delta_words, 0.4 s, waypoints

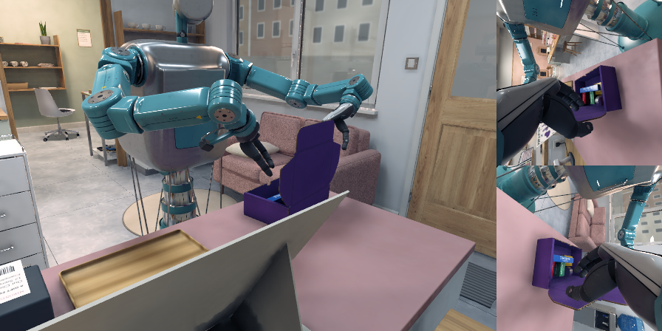R 51 247 746, 56 83 -1, -2 2 100, 31, tips 15 24 124, 21 70 125, 4 70 126. L 280 244 968, 9 82 -56, 99 -4 10, 36, tips 15 -21 124, 21 -73 125, 4 -73 125. Base. Camera 1223, 1 31 95, 100 -2 0

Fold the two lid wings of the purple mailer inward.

R right 17 up 4 near 31 tipnear 1 ccw 3 tipright 1 close 1t499500500i500500500m500500500 L right 0 open 1t500499500i500499500m500500500 B500500500
